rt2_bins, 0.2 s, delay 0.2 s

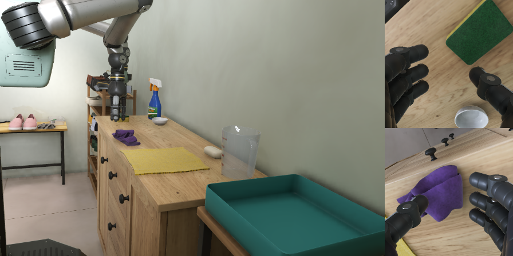R 369 44 90, -2 -15 -99, 28 95 -15, 45, tips 0 -32 145, 23 30 147, 0 31 147, -23 31 147. L 440 343 119, -3 -4 -100, 64 77 -5, 45, tips 0 32 145, 23 -30 146, 0 -30 147, -23 -30 147. Base. Camera 127 -1243 353, 41 89 -22, 91 -40 7

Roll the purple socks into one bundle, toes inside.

0 134 121 110 128 128 128 163 128 128 128 128 128 128 128 128 128 128 128 128 128 128 128 128 128 128 164 128 128 128 128 128 128 128 128 128 128 128 128 128 128 128
